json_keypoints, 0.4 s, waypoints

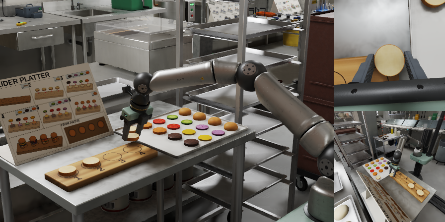R 761 153 53, 35 0 -94, 0 -100 0, 52. Camera -555 1243 725, 68 -66 -32, -69 -72 0
{"arm": {"points": [719.5, 153.6, 165.1, 761.0, 189.5, 52.5, 761.1, 117.5, 52.6]}}

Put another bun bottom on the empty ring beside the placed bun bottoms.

{"arm": {"points": [684.2, 246.7, 168.1, 725.9, 281.9, 55.4, 725.5, 210.5, 55.6]}}
